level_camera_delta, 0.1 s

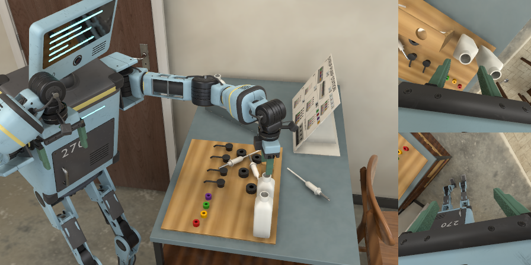R -395 739 907, 0 100 0, -67 0 -74, 110. L 189 938 1064, 0 100 0, 10 0 -99, 55. Base. Camera 1172, -2 60 80, 100 4 0

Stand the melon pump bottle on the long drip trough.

R500500500 L501503499500500500500 B500500500
